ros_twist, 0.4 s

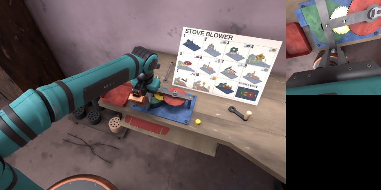R 631 -22 903, 0 0 -100, 29 -96 0, 24. Camera 235 -382 1583, 45 44 -77, 63 -78 -7

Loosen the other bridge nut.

twist: {linear: {x: 0.001, y: 0.001, z: 0.000}, angular: {x: 0.00, y: 0.00, z: 0.00}}
gripper: {position: 0.000}
